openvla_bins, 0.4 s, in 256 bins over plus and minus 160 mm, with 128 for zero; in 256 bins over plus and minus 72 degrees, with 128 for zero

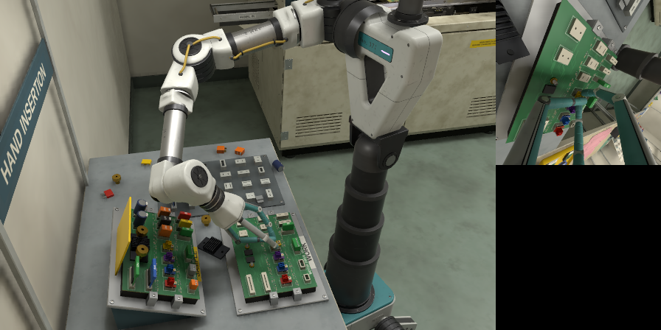R 56 193 1127, 63 55 55, 76 -58 -30, 14, tips 0 14 191, 11 7 201, -11 7 201. Base. Camera 892, -1 -79 -61

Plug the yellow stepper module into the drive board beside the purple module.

128 128 128 128 128 128 6 128 126 129 128 128 128 129 128 129 128 128 128
